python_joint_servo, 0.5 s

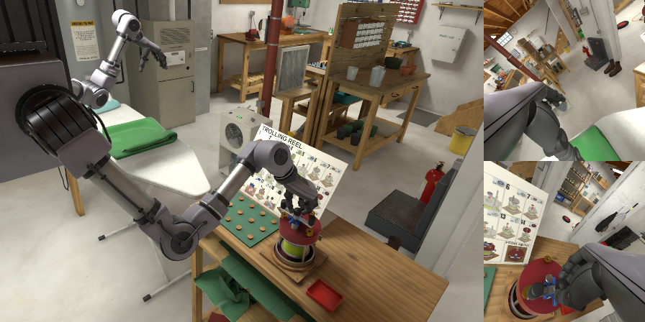R joints 23 26 100 5 -92 34, 551 -470 212, 0 0 -100, 81 -59 0, 19, tips 16 29 124, 22 63 125, 5 64 125, -11 40 60, -27 37 54. L joints 53 27 97 28 -112 3, 593 425 416, 0 0 -100, -100 0 0, 96, tips 15 12 123, 26 -105 124, 5 -106 125, -16 -106 122, -40 -102 103. Torso joints 804. Base. Camera -107 -871 805, 61 61 -51, 73 -68 7
right.servo_j([0.406, 0.451, 1.743, 0.090, -1.610, 0.592])
right.gripper.move(0.019)
right.move_thumb(0.016, 0.029, 0.124)
right.move_index(0.022, 0.063, 0.125)
right.move_middle(0.005, 0.064, 0.125)
right.move_ring(-0.011, 0.040, 0.060)
right.move_little(-0.027, 0.037, 0.054)
left.servo_j([0.924, 0.473, 1.689, 0.493, -1.953, 0.058])
left.gripper.move(0.096)
left.move_thumb(0.015, 0.012, 0.123)
left.move_index(0.026, -0.105, 0.124)
left.move_middle(0.005, -0.106, 0.125)
left.move_ring(-0.016, -0.106, 0.122)
left.move_little(-0.040, -0.102, 0.103)
torso.move(0.804)
base.move(0.000, 0.000, 0.000)

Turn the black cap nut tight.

right.servo_j([0.431, 0.768, 1.609, 1.071, -1.455, -0.442])
right.gripper.move(0.022)
right.move_thumb(0.015, 0.028, 0.124)
right.move_index(0.022, 0.065, 0.125)
right.move_ring(-0.011, 0.040, 0.064)
right.move_little(-0.027, 0.038, 0.058)
left.servo_j([0.925, 0.473, 1.687, 0.492, -1.953, 0.057])
